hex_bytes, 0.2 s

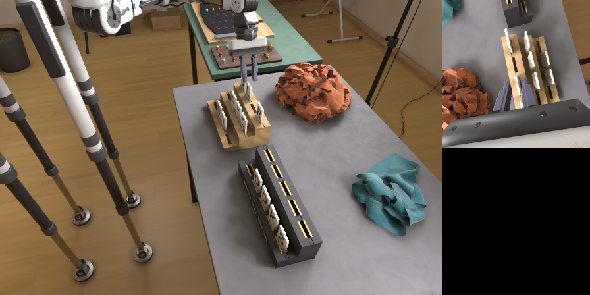R 89 550 841, 10 90 -41, -97 0 -24, 22. Base. Camera 710, 0 72 69, 100 0 0

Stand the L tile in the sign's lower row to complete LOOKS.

7A98018B8800800800CD9800800800
